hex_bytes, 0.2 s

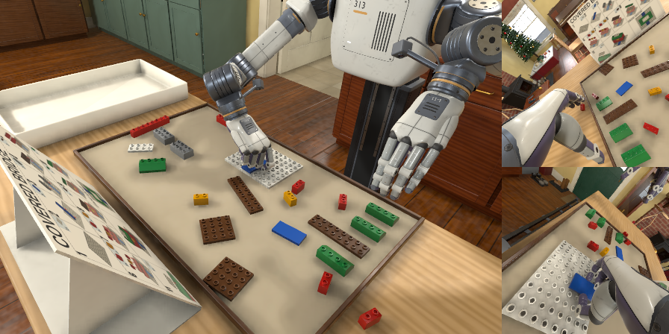R 23 504 694, -1 100 3, 69 3 -73, 16, tips 17 25 107, 17 67 108, 6 45 62, -10 42 56, -22 42 51. L 258 339 465, 0 100 0, 72 0 69, 96, tips 15 12 123, 21 -106 124, 4 -106 125, -13 -107 122, -28 -104 102. Base. Camera 519, 2 59 81, 100 -3 0

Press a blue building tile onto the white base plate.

8008047E1800800800D0A7FA79C8187FB862816800800800800800800800800800800800800800800800000800800800800800800800800800800800800800800800800800800
